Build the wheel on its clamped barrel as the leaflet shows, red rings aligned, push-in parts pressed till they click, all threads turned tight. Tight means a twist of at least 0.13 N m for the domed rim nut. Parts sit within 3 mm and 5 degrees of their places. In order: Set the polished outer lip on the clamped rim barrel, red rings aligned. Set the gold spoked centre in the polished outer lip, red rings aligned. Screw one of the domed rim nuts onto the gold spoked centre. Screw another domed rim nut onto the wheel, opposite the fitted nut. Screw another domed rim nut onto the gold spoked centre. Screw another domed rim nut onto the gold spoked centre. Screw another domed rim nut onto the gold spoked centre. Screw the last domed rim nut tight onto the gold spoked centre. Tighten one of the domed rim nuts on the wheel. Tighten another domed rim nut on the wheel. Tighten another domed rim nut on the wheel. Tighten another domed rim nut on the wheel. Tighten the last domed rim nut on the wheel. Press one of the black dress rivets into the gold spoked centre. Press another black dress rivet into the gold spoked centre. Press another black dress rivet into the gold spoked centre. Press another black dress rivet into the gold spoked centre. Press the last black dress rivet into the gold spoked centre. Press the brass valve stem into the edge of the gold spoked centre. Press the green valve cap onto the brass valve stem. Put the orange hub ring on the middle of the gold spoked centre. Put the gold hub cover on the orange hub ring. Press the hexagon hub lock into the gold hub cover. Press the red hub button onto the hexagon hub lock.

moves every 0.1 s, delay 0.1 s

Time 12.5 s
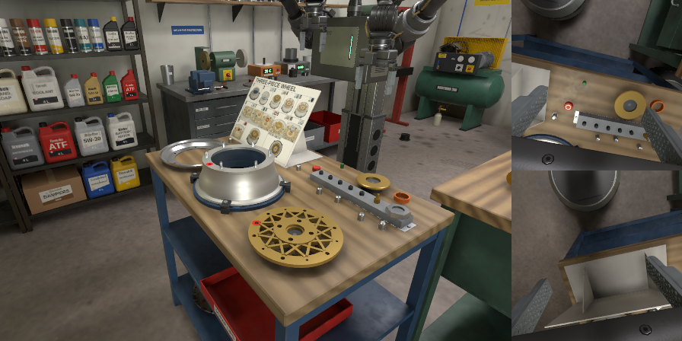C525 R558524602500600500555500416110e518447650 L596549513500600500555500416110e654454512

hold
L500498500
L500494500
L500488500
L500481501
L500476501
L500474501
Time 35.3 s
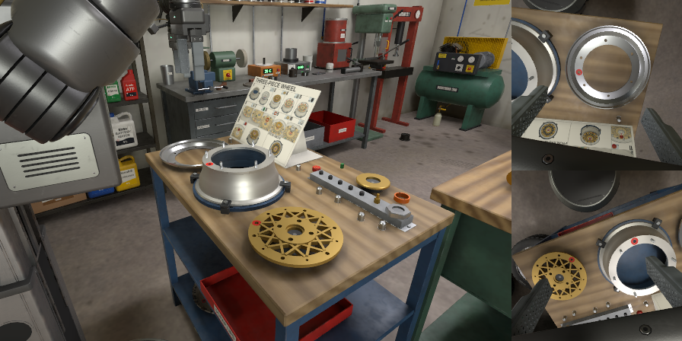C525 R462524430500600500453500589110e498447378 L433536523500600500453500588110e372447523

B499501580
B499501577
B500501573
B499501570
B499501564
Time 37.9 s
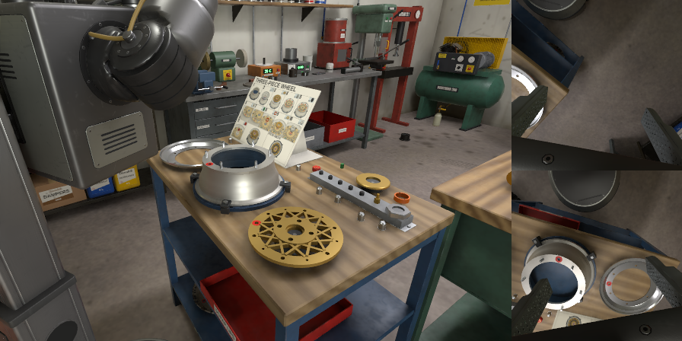C525 R426524461500600500411500546110e485447439 L349536520500600500411500546110e299447485

L485504505503499498500e485506493
L480506506504499497500e482509491
L476508507504498497500e476512489
L473512506505498496500e472517488
L471516506505499496500e469521487
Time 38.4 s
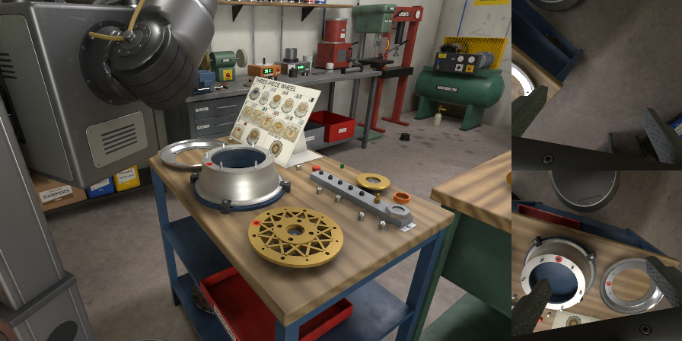C525 R426524461500600500411500546110e485447439 L341538522504600505410501544110e291451481

L470521505506500496500e466527486
L470526504506500496500e465532486
L474531502505501495500e466537488
L479536500505503495500e467543490
L486542498505505495500e470548493
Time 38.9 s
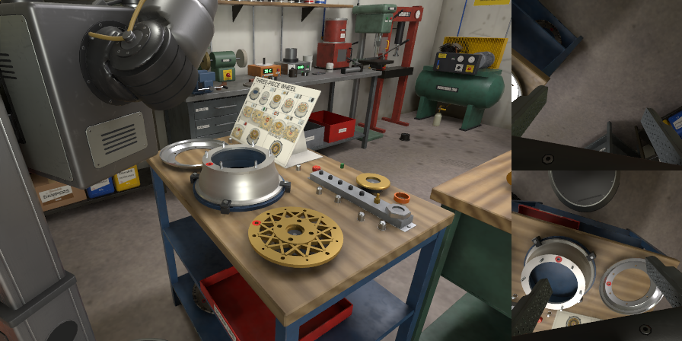C525 R426524461500600500411500546110e485447439 L327549525512598514410505544110e274465475

L494546497505507496500e475553498
L503549496504509496500e481556503
L514550495505512497500e486558508
L524549494505515497500e494560514
L534546494506517498500e501558520
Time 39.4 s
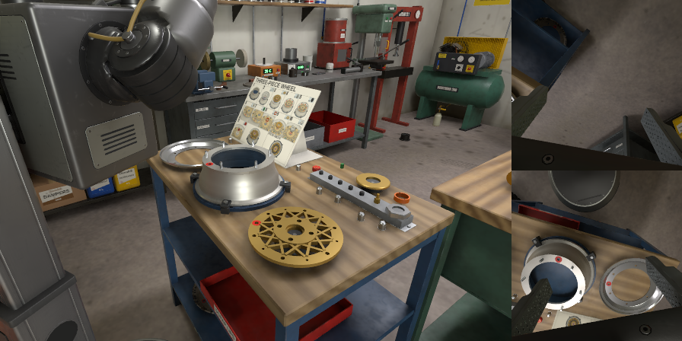C525 R426524461500600500411500546110e485447439 L325572523522596519418508556110e262492474

L542543493506520499500
Re501500500 L549539493508523500500e516551530
L553533493509525501500e523546534
L555526494511526502500e529536537
L553521492512527504500e534527539
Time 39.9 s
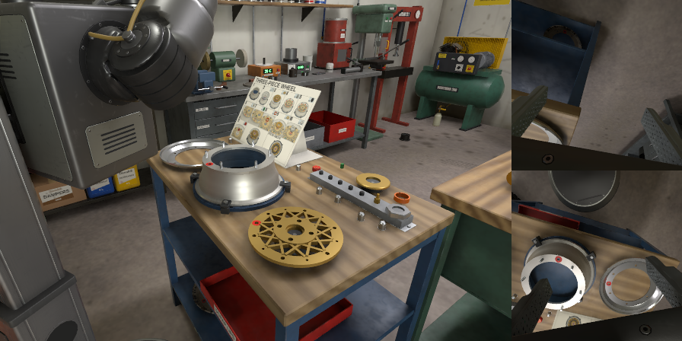C525 R426524461500600500411500546110e485447439 L346593520531593521443501582110e268518487

L551515493513528505500e537520539
L547509494514528506500e540512538
L543505496515527506500e541505535
L538501497516526507500e541501533
L532499498517525508500e542496530
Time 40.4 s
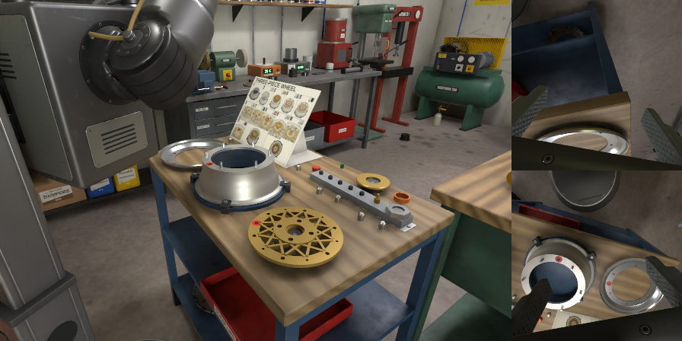C525 R426524461500600500411500546110e485447439 L368600518534591525482480596110e286527506

L527496500517524508500e539489526
L522494502516522508500e536486522
L518493503515519508500e534484520
L514493504514517508500e531484517
L511493505512515507500e526483512
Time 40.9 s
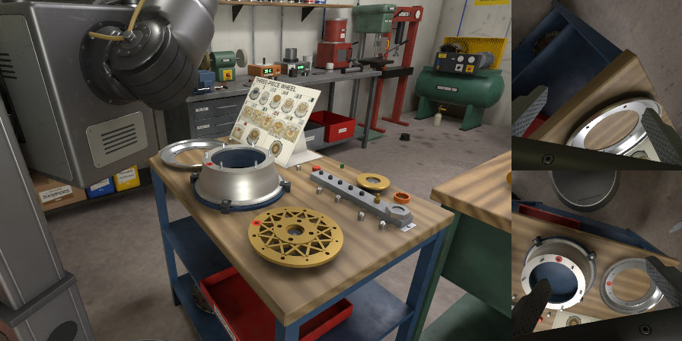C525 R426524461500600500411500546110e485447439 L383598518535586537528453583110e305523518

L508494505510512506500e520485510
L505494504508509505500e517488507
L503495503507506503500e512491505
L502497502504504502500
hold
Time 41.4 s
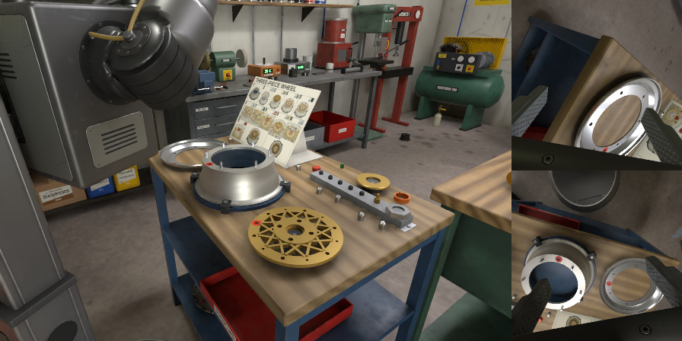C525 R426524461500600500411500546110e485447439 L387595520535583544548444568110e315516523

hold
hold
L505499498500500500460
L510499495500500500460
L520498490501500500460
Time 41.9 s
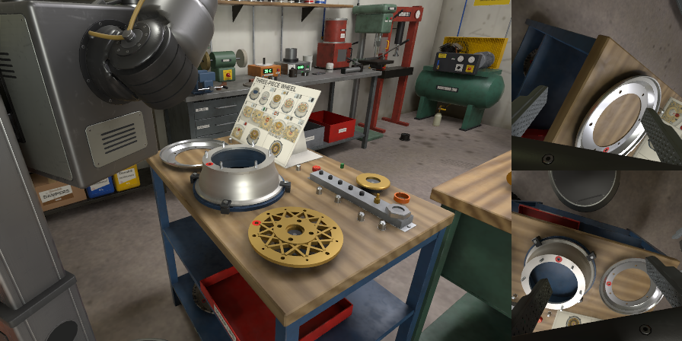C525 R426524461500600500411500546110e485447439 L388595520535582545550443565110e316515524

L530497485500500500460e576477515
Re500500499 L539496480500500500460e603464509
L543496479500499501460e615457497
L543497479501500501472e605465486
L538503480e586482480
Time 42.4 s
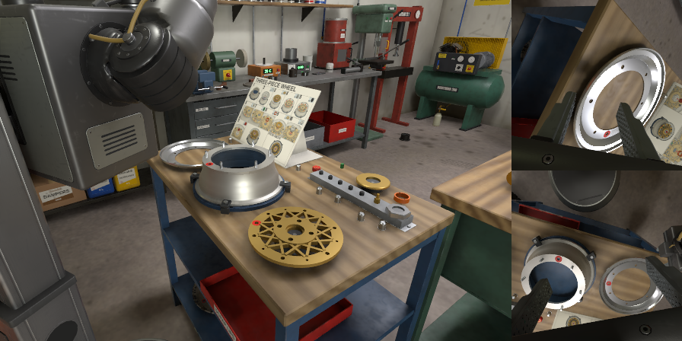C525 R426523461500600500411500546110e485447439 L403593513535582546550442565041e354503527

L529510484
L520517489
L510522495
L504523498
L501519500
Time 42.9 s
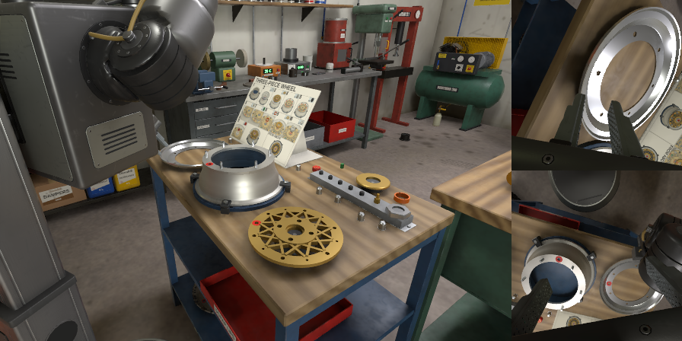C525 R426524461500600500411500546110e485447439 L416599506535582546550442565028e381503521

L500512500
L499506499
L500502499
hold
hold
